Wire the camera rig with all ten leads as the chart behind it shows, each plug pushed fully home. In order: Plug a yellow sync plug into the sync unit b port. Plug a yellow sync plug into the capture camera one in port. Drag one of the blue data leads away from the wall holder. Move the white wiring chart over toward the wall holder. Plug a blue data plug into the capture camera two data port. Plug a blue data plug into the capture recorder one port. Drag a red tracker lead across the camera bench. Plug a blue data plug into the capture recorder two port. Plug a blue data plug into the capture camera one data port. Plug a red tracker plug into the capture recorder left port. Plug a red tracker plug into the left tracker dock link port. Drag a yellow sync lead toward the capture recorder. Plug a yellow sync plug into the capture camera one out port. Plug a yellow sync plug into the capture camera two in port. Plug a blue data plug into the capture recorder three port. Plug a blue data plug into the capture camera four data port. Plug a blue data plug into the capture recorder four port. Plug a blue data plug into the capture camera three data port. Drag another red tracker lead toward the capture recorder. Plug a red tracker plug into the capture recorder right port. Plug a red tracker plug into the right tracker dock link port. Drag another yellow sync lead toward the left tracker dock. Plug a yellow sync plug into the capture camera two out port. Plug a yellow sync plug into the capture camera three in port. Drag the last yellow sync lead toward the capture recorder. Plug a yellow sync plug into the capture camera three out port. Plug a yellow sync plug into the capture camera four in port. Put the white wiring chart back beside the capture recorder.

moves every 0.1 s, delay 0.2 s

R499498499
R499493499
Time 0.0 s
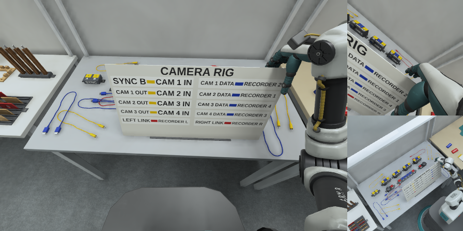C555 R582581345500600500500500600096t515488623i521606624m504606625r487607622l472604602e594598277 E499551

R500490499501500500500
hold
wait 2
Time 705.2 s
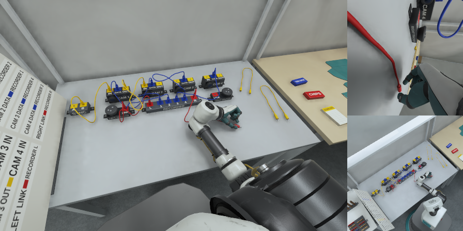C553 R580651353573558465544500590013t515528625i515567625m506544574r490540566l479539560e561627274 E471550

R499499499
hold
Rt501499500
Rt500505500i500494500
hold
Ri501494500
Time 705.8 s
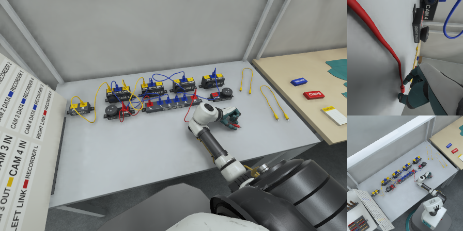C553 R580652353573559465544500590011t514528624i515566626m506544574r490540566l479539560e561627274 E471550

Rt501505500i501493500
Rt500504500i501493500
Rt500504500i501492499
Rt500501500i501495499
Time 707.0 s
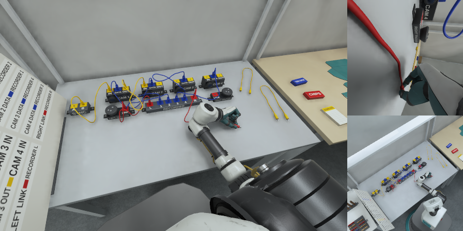C553 R580652354573559465543500590000t515536624i516557626m507544569r490540561l479539555e561627274 E471550

Rm500500497r500501497l500501498
R500498499
R500496499m500500497r500501498l500501498
R500492499
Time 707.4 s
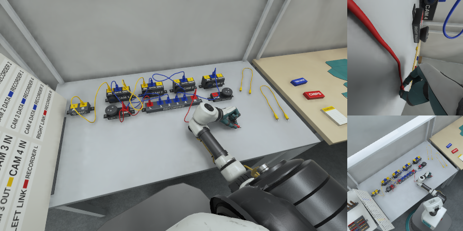C553 R580652354573559465543500590000t515536624i516557626m507544566r490541558l478540553e561627274 E471550

R499489500t501511496i502487495m500501497r500501498l500501499
R499486500t501507498i501491497l500501499
R499484500m500501499r500501499
R499485499
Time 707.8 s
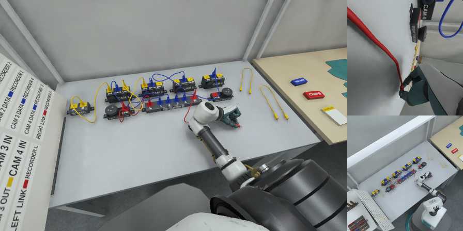C553 R580649353573559465544500590001t515535624i516557626m507545563r490542556l478542551e562627275 E471550

Ri501492498m500500501
hold
hold
hold
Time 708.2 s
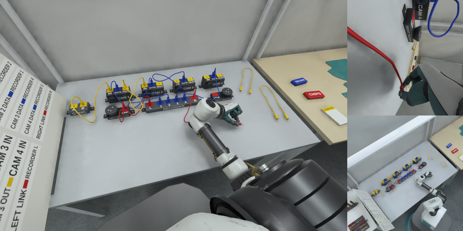C553 R580646353573559465543500590001t515535624i516557626m507545563r490542556l478542551e563626275 E471550

hold
hold
R500498500
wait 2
R500488502498499502500
R502478506495497505500
R505473512491494511500t501509497i501491496l501500501
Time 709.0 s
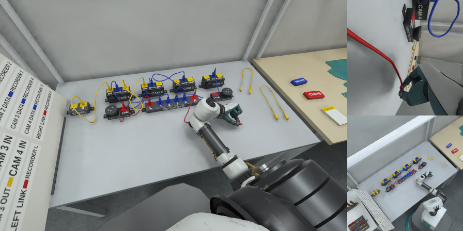C553 R580646354573559465543500590001t515535624i516557626m507545564r490542556l478542551e563626276 E471550

R507478516488492515500t501509498i501491497
R508482520486491518500t501510497
R508485521487491519500t502511497i502489497
R508487520488491520500t501513496i502487495m500500499
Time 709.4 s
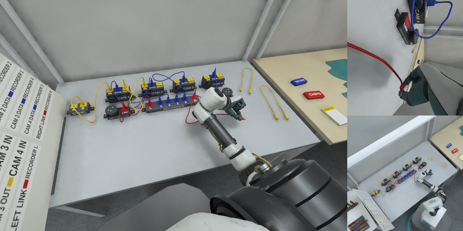C553 R582638358567565463535518592001t515535624i516557626m507545564r490542556l479542551e574618285 E471550

R508487519490492520500t502514495i503485494l500500499
R508488519491493521500t501516495i503484494r500501500
R508488520493493522500t502518493i503483493
R507488521494494525500
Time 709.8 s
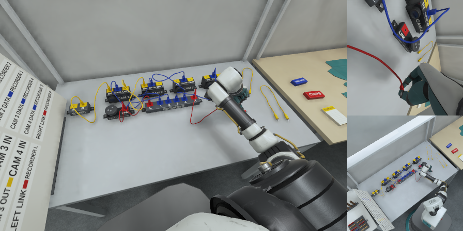C553 R585634366553574459517538591000t516536624i516557626m507545563r490542556l478542551e588602293 E471550

R505488523495494528500
R500490525498495530500t501517494i503482493
R495493526501496532500
R491496526503497533500
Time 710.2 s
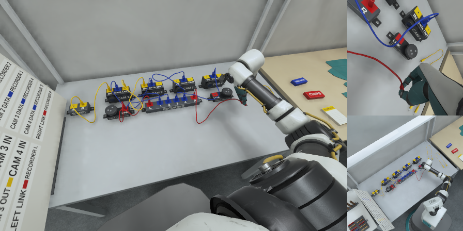C553 R587630375530584456495548588000t516536624i516557626m507545563r490543556l478542551e598585299 E471550

R489497525505498533500
R488498525508500533500
R488499524511502532500
R486499524514504532500
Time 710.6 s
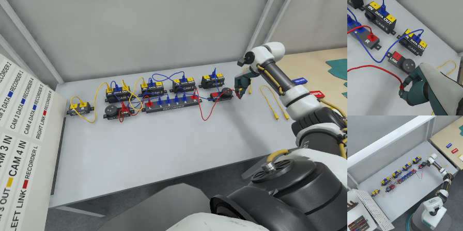C553 R582629385494592460473537589000t515536624i516557626m507545563r490543556l478542551e596581303 E471550

R483500524515506531500
R473504525512506525500
R465509523508504516500
R466514517504502508500t502514495i503485494r499500499
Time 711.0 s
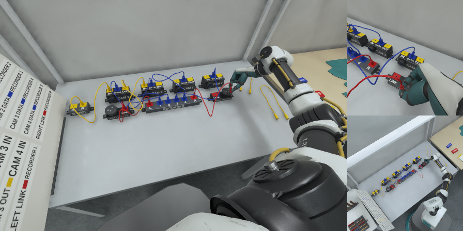C553 R576630396455586478469508595000t515536624i516557626m507545563r490543556l478542551e594582305 E471550

R476515510t501509497i502490497
R489511503t501508498i501492498
R495504499l500500501
Ri501491497m500500501r500500501
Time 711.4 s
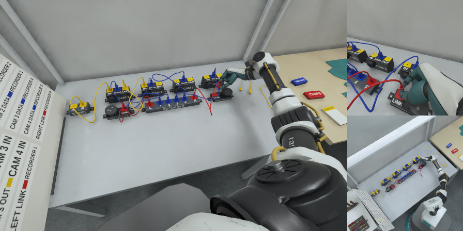C553 R565635403445582484471500596001t515536624i516557626m507545563r490543556l478542550e586589309 E471550

hold
hold
hold
hold
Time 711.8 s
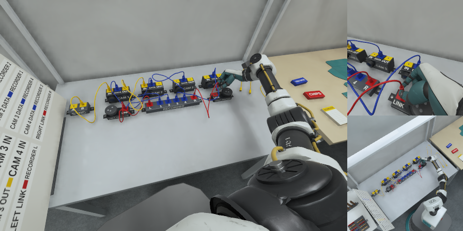C553 R564636403446582484471500596001t515535624i516557626m507545564r490543557l478542551e586589309 E471550

R500497497
hold
hold
hold
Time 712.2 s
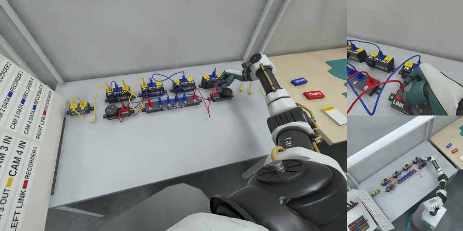C553 R564636403446582484471500596001t515535624i516557626m507545564r490543557l478542551e586589308 E471550

hold
R501504499498501503500
R501510499496501505500
R499512499496500505500
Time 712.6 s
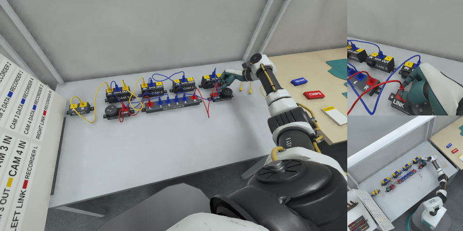C553 R565636403445582483471500596001t515535624i516557626m507545564r490543557l478542551e585589309 E471550

R498508498
R498506497
R499505497
R500504497
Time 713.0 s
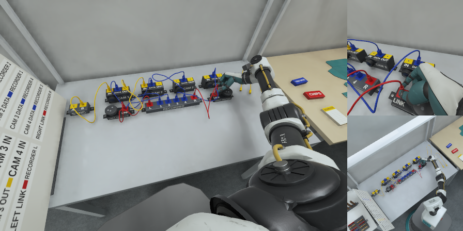C553 R564641403441578480471502596001t515535624i516557626m507545564r490543557l478542551e581589312 E471550

R500501498
hold
R499500497t500510497
Rt501511496i502489496
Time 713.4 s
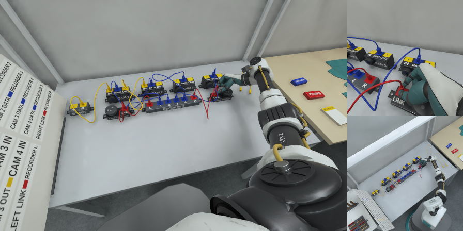C553 R565642403441579481471502596001t516535624i516557626m507545564r490543557l478542551e580589314 E471550

Rt500513496i502488496m500500499r500500499
Rt500514495i502486495
Rt501516494i503484494
Rt501517494i503482493
R499501498
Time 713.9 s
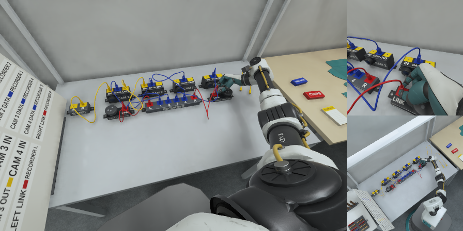C553 R565642403441579481471502596000t516536624i516557626m507545563r490543556l478542551e580589314 E471550

R499503497
R498505497
R499505496
R499504496
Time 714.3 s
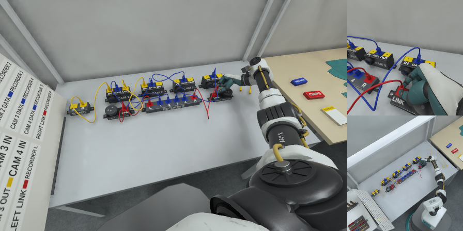C553 R565643403441579481471502596000t516536624i516557626m507545563r490543556l478542551e579589314 E471550

R499503496
hold
hold
R498504497
hold
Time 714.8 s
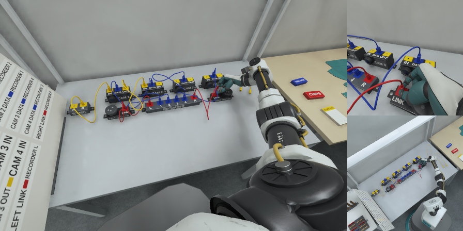C553 R565643403441579481471502596000t516536624i516557626m507545563r490543556l478542551e579589315 E471550

R498505497
hold
hold
hold
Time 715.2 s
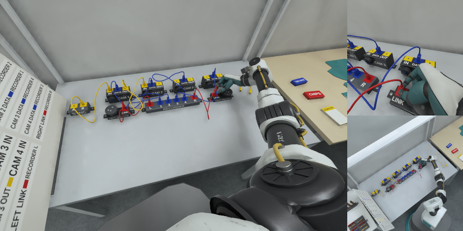C553 R565644404441579481471501596000t517536624i516557626m507545563r490543556l478542551e578589316 E471550

hold
R499501497t499508497i501491497
R499498499t499500500i500501500
Rt500498500i500502500
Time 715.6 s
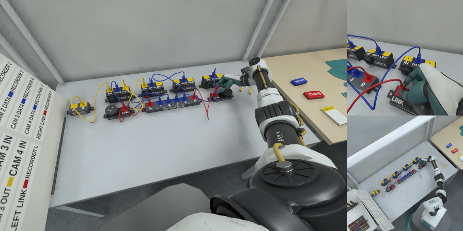C553 R565644404442579481471502596000t517536624i516557626m507545563r490543556l478542551e578589316 E471550

R499497499t500496500i499504500
R498494497502500495500t500493500i499509500m500500502r500499502l500500501
R497491496504500489500t498493500i499507500m500498506r500500504l501497503
R496489494506500485500t499497500m500499504r500499503l500499503
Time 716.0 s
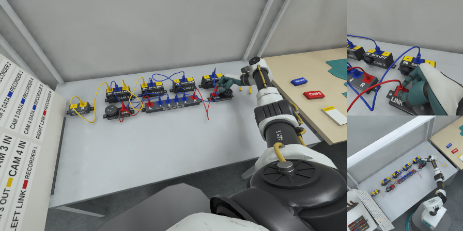C553 R565644404442579480471502596006t517532624i516560626m507545563r490543556l478542551e577588316 E471550

R494488495507500483500t499500500m499499506r500498506l501499505
R494488495507500480500m499500505l501499504
R493488496508500479500t499501500m500500505r500499505l501499504
R494489496507500481500r500500502
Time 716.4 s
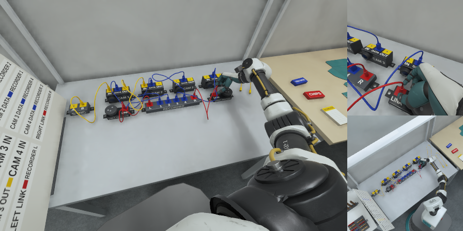C553 R564640403463592488471501596012t516528624i515566626m506543571r490540563l479540557e586593305 E471550

R495492497505500487500m500500502r500500502
Rl500500501
hold
hold
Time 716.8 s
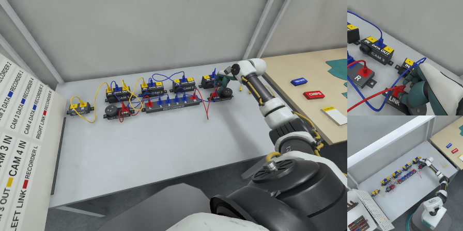C553 R563638402481598494472500596012t515528624i515566626m506543574r490540566l479539559e588594302 E471550

Rt500501500i500497500
R500498499t500505500i501493500
R501499500t500505500i501493500
Rt500505500i501493500
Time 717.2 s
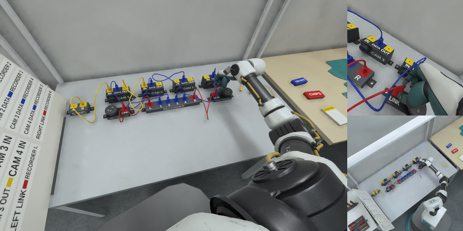C553 R563638402480598494472500596009t515530624i515563626m506543574r490540566l478539560e588594302 E471550

Rt500505500i501493500
Rt500505500i501493500
Rt500505500i501494499
Rt500501500
